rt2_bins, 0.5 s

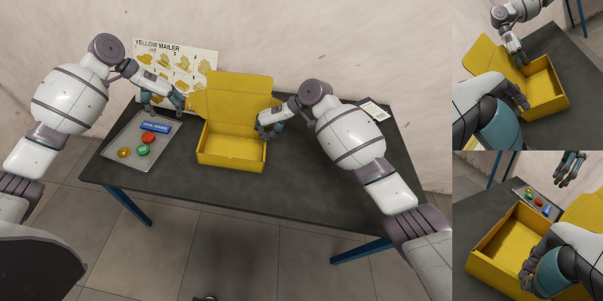R 668 -38 880, 2 1 -100, -2 100 1, 0, tips 20 50 153, 30 61 153, 6 60 151. L 624 343 985, 1 -1 -100, -24 97 -1, 74, tips 21 -11 153, 30 -106 155, 5 -105 155. Base. Head 11 54. Camera 121 14 1520, 57 12 -81, 20 -98 0

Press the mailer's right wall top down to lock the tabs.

0 128 128 126 128 128 128 255 130 142 121 127 118 124 128 124 126 128 129 128 128 128 128 96 128 128 128 128 128 128 128 128 128 128 128 128 128 128
